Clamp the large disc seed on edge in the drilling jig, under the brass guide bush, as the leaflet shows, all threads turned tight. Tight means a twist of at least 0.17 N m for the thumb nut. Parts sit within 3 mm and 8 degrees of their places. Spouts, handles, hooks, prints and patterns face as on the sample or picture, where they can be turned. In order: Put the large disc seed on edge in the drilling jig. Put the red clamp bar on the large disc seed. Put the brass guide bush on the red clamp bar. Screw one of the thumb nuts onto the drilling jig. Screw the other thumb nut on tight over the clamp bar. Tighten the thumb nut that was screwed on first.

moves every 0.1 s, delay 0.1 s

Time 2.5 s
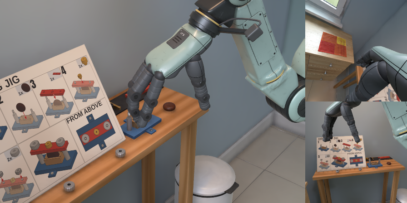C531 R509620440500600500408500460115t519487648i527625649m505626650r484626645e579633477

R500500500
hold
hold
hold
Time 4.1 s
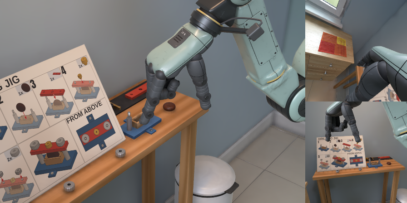C531 R508621441500600500408500461078t520489648i520619650m508552590r486548580e579634478

R483513528500506500500t500509501i500491500
R478517537500508500500t500511500i500491499
R476520542500509500500t500511500i500490500
R477521543501509501500t500511500i500490496
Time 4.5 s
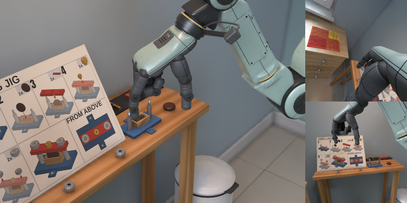C531 R501627454500600500405500470061t520500649i520608650m508553589r486548580e580635483

R480521544501509501500t500509499i500490491
R482521545501510501500t500510494i501490486
R484521546501510500500t501511486i502493486
R486522547500509500500t501511482i501497492
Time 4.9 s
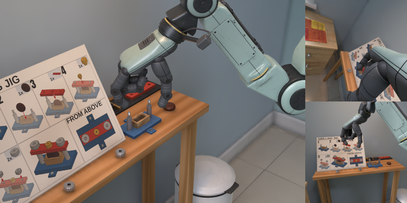C531 R491637476501600501401501485037t520516643i521592636m508553589r486548580e583638493

R488522548500509501500t501504490i501498495
R491522548501510501500t500503495i500499500
R495522547501510501500t500504500i501495499m500500499r500501498
R497522548501509501500t500502497i500499499m500500501r500501500
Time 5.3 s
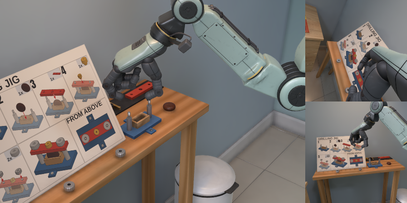C531 R487647497500600500400500500029t521523631i522589632m508553589r486548579e587639500

R499523548501509500500t500502501i500497499m500500499r500500499
R501523548501509500500t501499498i500502499m500500501r500500501
R504524548501509501500
R507523547501510501500
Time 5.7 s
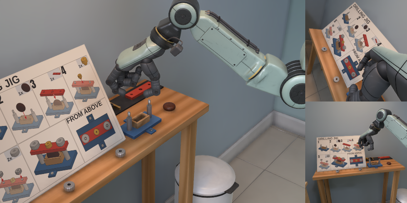C531 R487656516501600500401501512028t522524630i522588631m508553589r486549579e590640504

R509522546500510500500
R511524546500509500500
R514524545501509500500
R516524545501510500500
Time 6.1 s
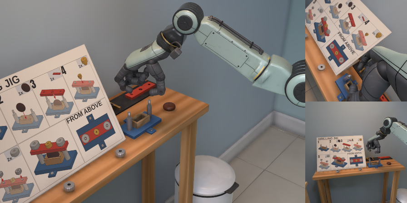C531 R492668539501600500404501527029t522523629i522590630m508553590r486549580e597642508

R519524543501510501500
R521524542501510501500
R523524541501509500500
R525524540501509500500
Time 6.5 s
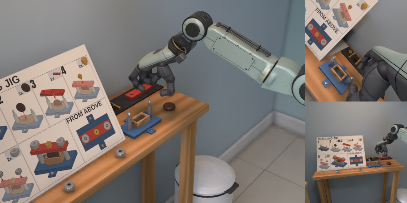C531 R500678556500600500408500540029t522523629i522590630m508553590r486549580e602643510

R525524538501510500500
R525522535500509500500
R521518528500507500500
R514512519501505500500
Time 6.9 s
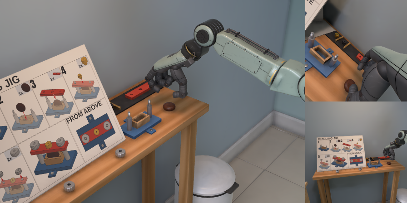C531 R512689574500600499415500553029t522523629i522590630m508553590r486549580e608644511

R507506510
R502502503501501499500
hold
hold
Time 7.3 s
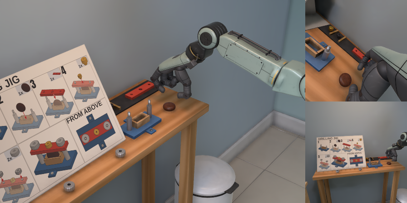C531 R513690576500600500416500555029t522523629i522590630m508553590r486549580e608644511

R499511495
R497523491
R497526491
R498522494
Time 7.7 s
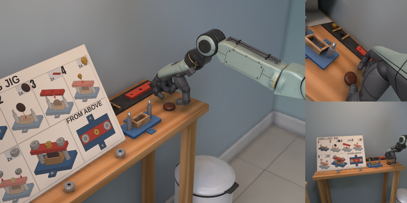C531 R512697574501600500416500555029t522523629i522590630m508553590r486549580e609645510

R500513498
R500504500500500501500
hold
hold
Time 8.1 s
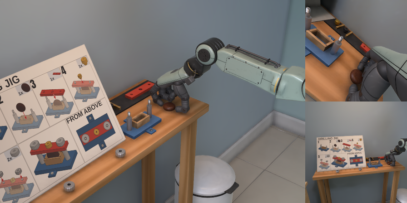C531 R512701573500600500416500555029t522523629i522589630m508553590r486549580e609645509

Rt500503500i500497501
Rt500504500i500495501
Ri500495500
Rt500504500i501495500
Rt500504500i501495500
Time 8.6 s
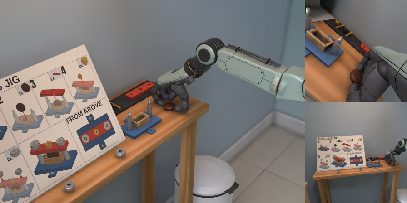C531 R512701573500600500416500555023t522526629i522585631m508553590r486549580e609645509

Rt500501499i500498499m500500499
Rt501504498i501495498m500500497r500500497
Rt501509497i502491496m500499496
Rt501510497i502490496m500500496r500500496
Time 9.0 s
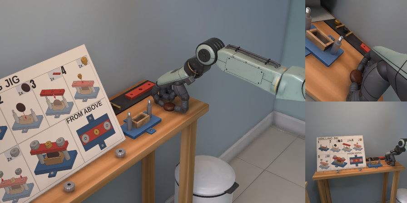C531 R512701573500600500416500555021t523528628i523583630m508552587r486549577e609645509

Rt500511497i501489496m500500496r500500497
Ri501489497m500500496r500500497
Rt501511497m500500496r500501497
Rm500500496r500501497
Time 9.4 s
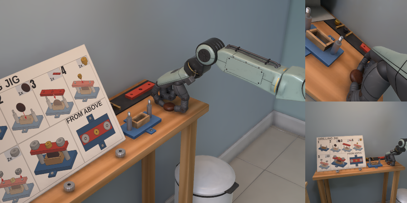C531 R512701573500600500416500555020t522529628i523583630m508552583r486549574e609645509

Rm500500496r500501497
R500498500
R500493500m500501497r500501497
R499488499
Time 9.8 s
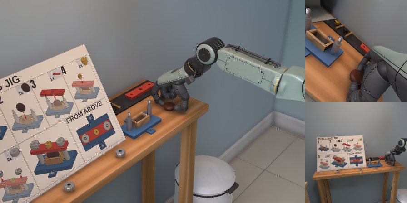C531 R512700573500600500416500555020t523529629i523583630m508553578r486550570e609645509

R498483498
R492477492500498500500m500501499r500501498
R484471483500496500500
R477467477500495500500
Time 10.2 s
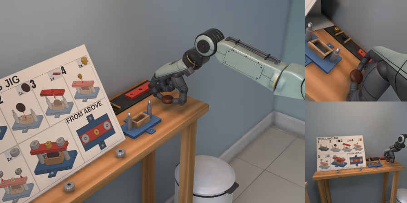C531 R510692571499600500415499553020t523529629i523583630m508554576r486551568e609645510

R473466474500494500500
R471469472500494500500
R469475470499493499500
R471493471499493500500
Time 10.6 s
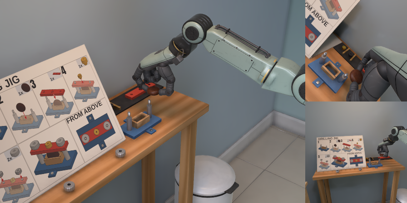C531 R498678559500600501411499546021t523529629i523583630m508554576r486552567e602643510

R475517476499494500500
R483529482499496500500
R490525490500498501500
R496517496
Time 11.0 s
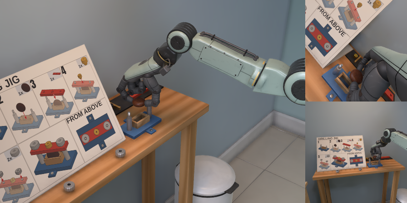C531 R487685549500600500408500538021t523529629i523583630m508554576r486552567e596642510

R499508499
hold
hold
R500507500500500501500
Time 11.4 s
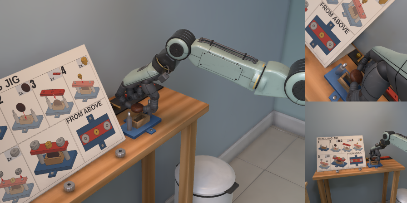C531 R487687548500600500408500538021t523529629i523583630m508554576r486552567e596642510

R500513501
R501514501
R500511500
R500507500
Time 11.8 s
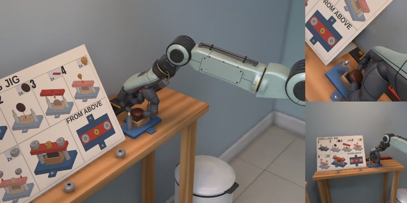C531 R487692549499600500408499538021t523529629i523583630m508554576r486552567e597642510

R500502500501500501500
hold
hold
Rt500507498i501491497
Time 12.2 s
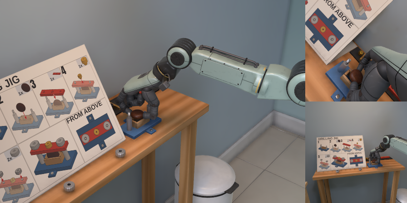C531 R487693549498600501408498538021t523529629i523583630m508554576r486552567e598642509

Rt500503499i500497499
Rt500499500i500501500
hold
Rt500499500
Rt500499500i500501500
Rt500496500i500502500
Rt499494500i499505500m500499504r500499504
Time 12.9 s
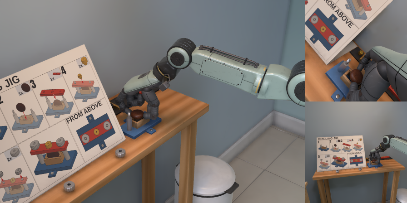C531 R487693549498600501408498538024t523527629i522585631m508554576r486552567e598642509

Rm500500507r500499506
Rm500500507r500499506
R500499500m500500507r500499506
R500496499499500499500m500499506r500499506
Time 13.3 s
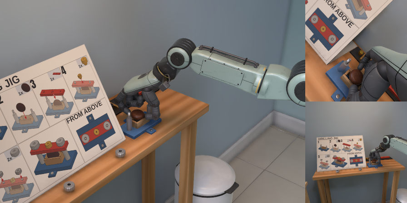C531 R487693549498600501408498538031t522522629i522590631m508554583r486550573e598642509

R499492498499500498500t500501500i500499500m500499505r500498505
R496490499
R494490499
R493492500t500501500
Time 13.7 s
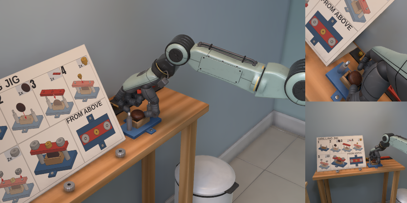C531 R486690548500600500408500538030t522522629i522589631m508553589r486548579e595642510

R492496501
R495501501
R498504501
R500506500
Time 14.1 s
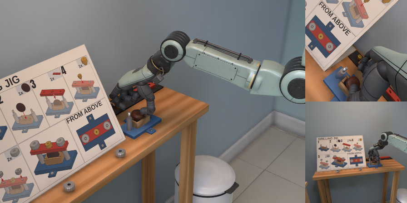C531 R484689548500600500408500538029t522523629i522589631m508553589r486548579e593641511

R500506500
R500506500
R500505500
hold
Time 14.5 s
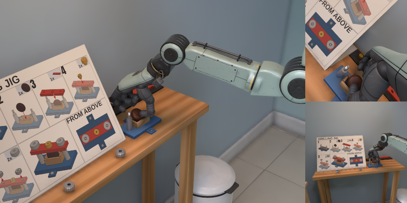C531 R484691548500600500408500538029t522523629i522589631m508553589r486548579e593641510

R501500500
R504496500502499499500
R508493501505499498500
R512494501506500497500
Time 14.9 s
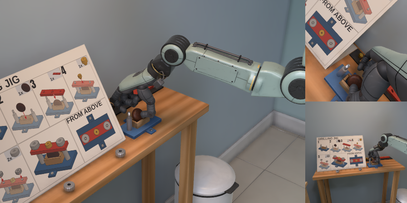C531 R485691549501600502407500538029t522523629i522589631m508553589r486548579e595641510

R515497500506501497500
R513499499506500498500
R510500497505500498500
R507500496
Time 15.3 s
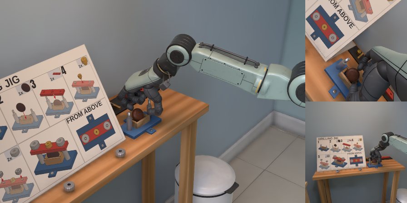C531 R490690549504599511407500538029t522523629i522589631m508553589r486548579e598643508

R505499497
R503496498498500501500
R501492500496499501500
R500487501494499502500
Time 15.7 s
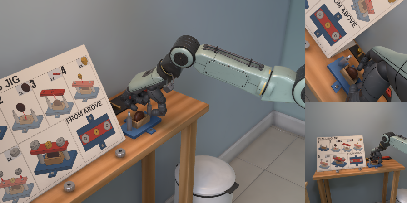C531 R493689548504599512408500538029t522523629i522589631m508553589r486548579e601643507

R499485501493500503500
R499486501493500503500
R500489500495500502500
R500494500
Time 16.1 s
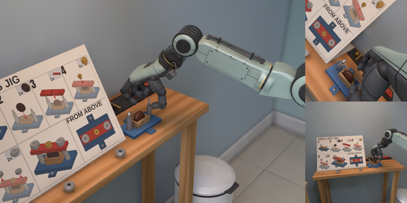C531 R492683548500600502407500538029t522523629i522589631m508553589r486548579e600643508

R500498500
hold
hold
R501497510499502500500i500499500
R502495522499504500500t500502500i501497499m500500499
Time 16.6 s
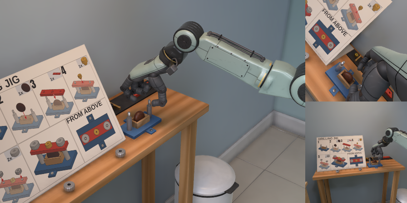C531 R492681548500600500407500538029t522523629i522589631m508553589r486548579e599643509

R502497533500506500500t500501500i500499500m500500501
R503502542500508500500t500501500i500498500m500500501
R504508545500508500500i500501500
R504511546501508500500
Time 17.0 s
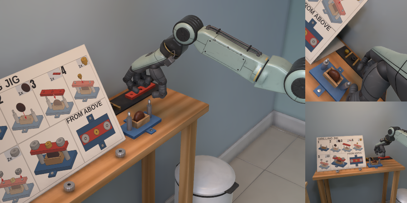C531 R493681564500600499412500547026t522524629i522587630m508553590r486548579e596641515

R505514546501508500500i500501500
R504514546501508500500
R504513543501508500500
R504510539501508500500
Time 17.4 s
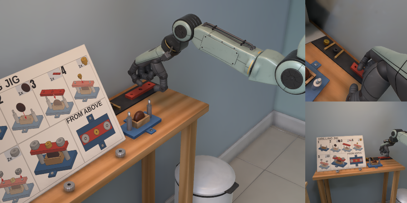C531 R495687584500600499418500557027t522524629i522588630m508553590r486548579e592638522

R503507531501506500500
R502504520501504500500
R501501510
hold
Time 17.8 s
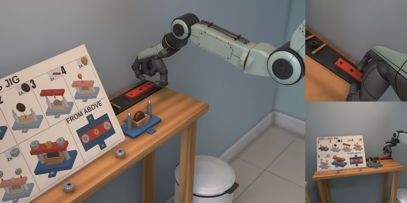C531 R496690596500600499423501563027t522524629i522588630m508553590r486548579e590636527

hold
hold
R497509496
R494518493
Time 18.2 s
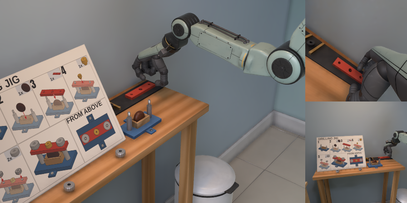C531 R496690596500600500423500564027t522524629i522588630m508553590r486548579e589636527

R495519493
R497514496
R499510498
R500505499
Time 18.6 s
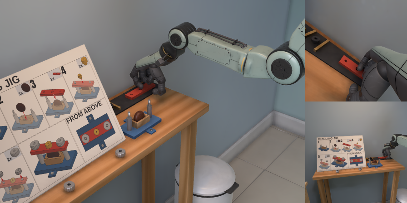C531 R494698594500600500423500564027t522524629i522588630m508553590r486548579e589636526

R504504497
R507504494
R509504492
R510503492
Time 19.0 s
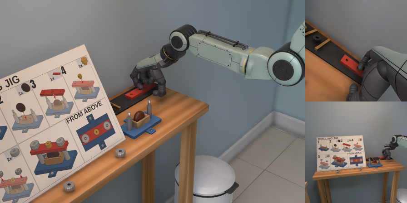C531 R495698593499600501423499564028t522524629i522591630m508553590r486548579e590637525

R506500495i500495500
R501496499i500493500
R493495505i500494499
R488497510i500497499
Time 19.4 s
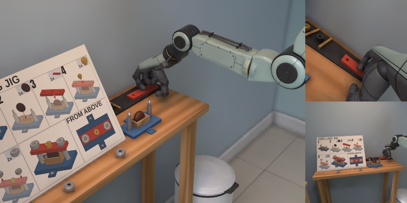C531 R496697592500600500423500564027t522524629i522588631m508553590r486548579e590637525

R487502510i500501500
R489506508
R494507504
R499508501
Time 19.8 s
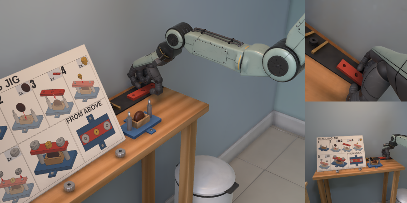C531 R491698596500600500423500564027t522524629i522587630m508553590r486548579e585634528

R500506500
R500503500
Ri500501500
hold
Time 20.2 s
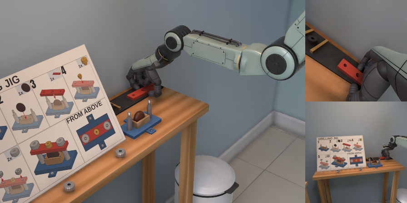C531 R491700596500600500423500564026t522524629i522587630m508553590r486548579e585634528

hold
Rt500504500i500497501
Rt500505500i500496501
Ri500495500
Rt500503500i500495500
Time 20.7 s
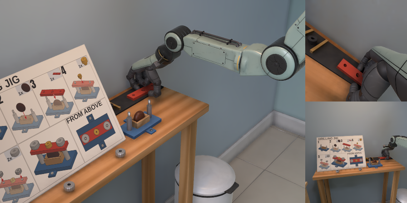C531 R491700596500600500423500564023t522527629i522586631m508553590r486548579e585634528

Rt500502500i500501500
Rt500502500i500501500
Rt500502500
Rt500503500
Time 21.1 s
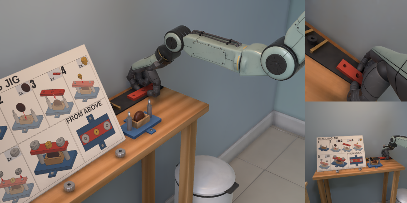C531 R491700596500600500423500564019t522531629i523584630m508553590r486548579e585634528

hold
Rt500503500
hold
hold
hold
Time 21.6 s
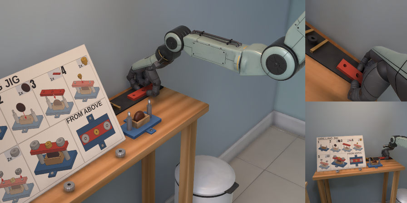C531 R491700596500600500423500564015t522535629i523585630m508553590r486548579e585634528

Rt500501500
hold
Rt500499500
Rt500501498i500495499m500500498r500500499
Rt501507496i502490497m500499496r500500497
Rt501512495i502486495r501500496
Rm500500496
Rt501512496i502488496m500500496r500500497
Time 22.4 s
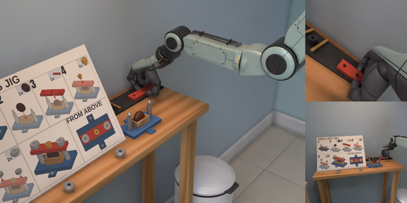C531 R491700596500600500423500564012t522536628i523582629m508552586r487548576e585634528

Rm500500496r500500497
Rt502512495m500500496r500500497
Rm500500496r500501497
Ri502487495m500500496r500501497
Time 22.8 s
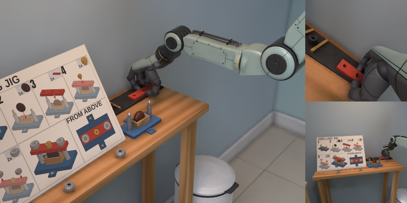C531 R491700596500600500423500564012t522536628i523582630m508552580r487548572e585634528

hold
Rm500501497r500501497
hold
R500497500
